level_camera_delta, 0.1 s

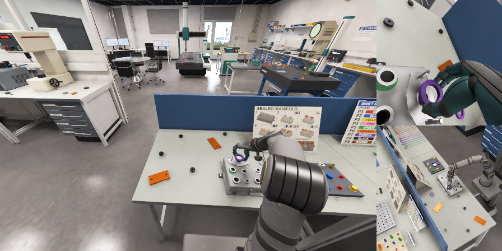R 278 533 451, 0 100 0, -61 0 80, 41, tips 13 12 105, 21 65 106, 5 65 105. Base. Camera 638, 0 59 81, 100 0 0

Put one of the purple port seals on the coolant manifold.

R500504499500500500485t500504500i500498500m500499500 B500500500
